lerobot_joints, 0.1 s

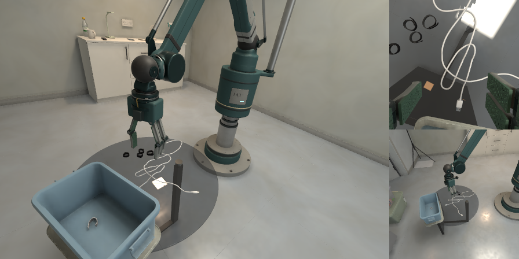R joints 31 53 141 0 89 -14, 824 -473 142, 2 -1 -100, 29 96 0, 105. Torso joints 68. Camera 1388 -290 582, -86 0 -51, -6 99 10
{"j1.pos": 30.8, "j2.pos": 53.2, "j3.pos": 141.3, "j4.pos": 0.1, "j5.pos": 88.6, "j6.pos": -13.8, "grip.pos": 64, "t1.pos": 67.8}

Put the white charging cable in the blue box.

{"j1.pos": 31.1, "j2.pos": 55.3, "j3.pos": 145.2, "j4.pos": 0.1, "j5.pos": 89.9, "j6.pos": -11.9, "grip.pos": 64, "t1.pos": 67.8}
